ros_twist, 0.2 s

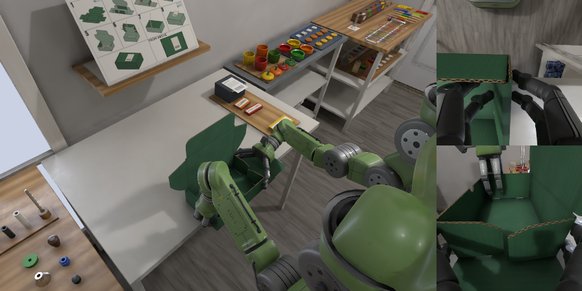R 504 -108 843, 0 97 -26, 100 0 0, 126, tips 18 -92 133, 18 83 139, -18 83 140, -18 -93 134. L 460 124 837, 7 0 -100, 1 100 0, 24, tips 18 8 147, 18 -32 147, -18 -31 147, -18 9 147. Base. Camera 114 461 1703, 47 -50 -72, -71 -71 3

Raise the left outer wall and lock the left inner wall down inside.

right_twist: {linear: {x: 0.000, y: 0.000, z: 0.000}, angular: {x: 0.00, y: 0.00, z: 0.00}}
right_gripper: {position: 0.126}
right_thumb: {thumb_x: 0.000, thumb_y: 0.000, thumb_z: 0.000}
right_index: {index_x: 0.000, index_y: 0.000, index_z: 0.000}
right_middle: {middle_x: 0.000, middle_y: 0.000, middle_z: 0.000}
right_ring: {ring_x: 0.000, ring_y: 0.000, ring_z: 0.000}
left_twist: {linear: {x: 0.000, y: 0.000, z: 0.000}, angular: {x: 0.00, y: 0.00, z: 0.00}}
left_gripper: {position: 0.021}
left_thumb: {thumb_x: 0.000, thumb_y: 0.009, thumb_z: -0.003}
left_index: {index_x: 0.000, index_y: 0.007, index_z: -0.007}
left_middle: {middle_x: 0.000, middle_y: 0.004, middle_z: -0.006}
left_ring: {ring_x: 0.000, ring_y: -0.007, ring_z: 0.000}
cmd_vel: {linear: {x: 0.000, y: 0.000}, angular: {z: 0.00}}
